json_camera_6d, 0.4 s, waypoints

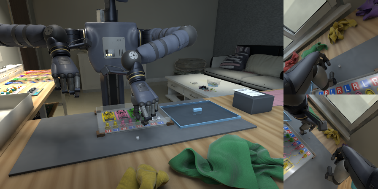R -223 9 573, 2 95 30, 53 25 -81, 11, tips 18 28 107, 17 66 108, 6 43 74, -10 40 66, -21 39 60. L -2 95 582, 2 95 32, -44 -28 85, 11, tips 17 -28 107, 18 -66 107, 6 -44 74, -10 -40 66, -21 -39 60. Base. Camera 324, -2 -95 -30
{"right": {"position": [-0.223, 0.009, 0.573], "rotation": [0.846, -0.175, 0.504, 0.533, 0.248, -0.809], "gripper": 0.011, "thumb": [0.018, 0.028, 0.107], "index": [0.017, 0.066, 0.108], "middle": [0.006, 0.043, 0.074], "ring": [-0.010, 0.040, 0.066], "little": [-0.021, 0.039, 0.060]}, "left": {"position": [-0.002, 0.095, 0.582], "rotation": [-0.898, 0.153, -0.413, -0.440, -0.276, 0.854], "gripper": 0.011, "thumb": [0.017, -0.028, 0.107], "index": [0.018, -0.066, 0.107], "middle": [0.006, -0.044, 0.074], "ring": [-0.010, -0.040, 0.066], "little": [-0.021, -0.039, 0.060]}, "base": [0.000, 0.000, 0.000]}

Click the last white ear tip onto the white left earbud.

{"right": {"position": [-0.222, 0.009, 0.573], "rotation": [0.846, -0.175, 0.504, 0.533, 0.249, -0.808], "gripper": 0.011, "thumb": [0.018, 0.028, 0.107], "index": [0.017, 0.066, 0.108], "middle": [0.006, 0.044, 0.073], "ring": [-0.010, 0.040, 0.066], "little": [-0.022, 0.039, 0.060]}, "left": {"position": [-0.012, 0.122, 0.566], "rotation": [-0.955, 0.105, -0.277, -0.296, -0.294, 0.909], "gripper": 0.011, "thumb": [0.017, -0.029, 0.107], "index": [0.018, -0.066, 0.107], "middle": [0.006, -0.044, 0.074], "ring": [-0.010, -0.040, 0.065], "little": [-0.021, -0.039, 0.059]}, "base": [0.000, 0.000, 0.000]}
